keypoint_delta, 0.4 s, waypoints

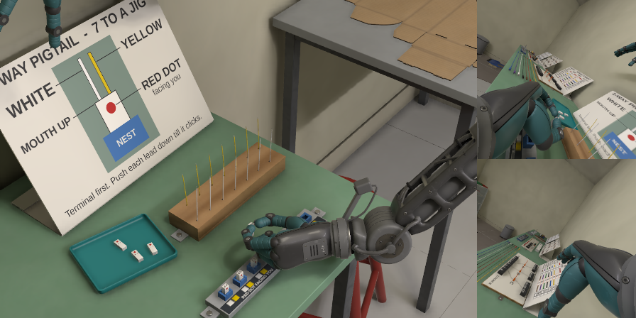R -309 536 898, -27 91 -31, -61 -41 -68, 96, tips 15 -12 123, 21 106 124, 4 106 125, -13 107 122. L 8 868 859, -77 23 60, 63 10 77, 0, tips 17 -34 107, 19 -54 108, 7 -45 63, -10 -43 56. Base. Camera 941, -1 64 77, 100 1 0

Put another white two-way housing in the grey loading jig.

R500500500500499500500500500t500500500 L527523495497499497502500504t501494497i501505497m500500500r500500500 B499500500
